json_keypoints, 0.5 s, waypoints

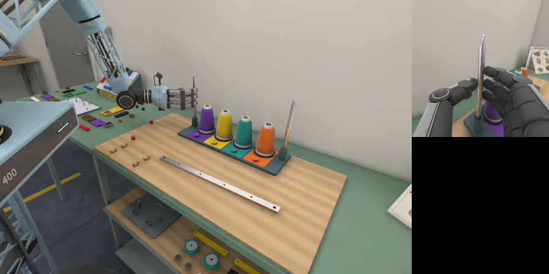R 507 577 174, 99 11 -1, 11 -99 0, 8, tips 0 -17 174, 30 15 177, 0 15 177, -30 15 177. Base. Camera 531 -416 526, 3 87 -49, 100 -3 2
{"arm": {"points": [387.4, 563.5, 174.6, 505.1, 590.5, 173.9, 508.2, 562.7, 173.9], "thumb": [0.0, -16.6, 174.4], "index": [30.3, 14.8, 176.9], "middle": [0.0, 14.7, 177.1], "ring": [-30.3, 14.7, 177.4]}, "base": [0.0, 0.0, 0.000]}

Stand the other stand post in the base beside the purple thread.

{"arm": {"points": [387.6, 563.0, 164.5, 505.2, 591.3, 163.1, 508.5, 560.7, 163.4], "thumb": [0.0, -17.7, 174.4], "index": [30.3, 16.0, 177.0], "middle": [0.0, 16.7, 177.4], "ring": [-30.3, 15.7, 177.4]}}
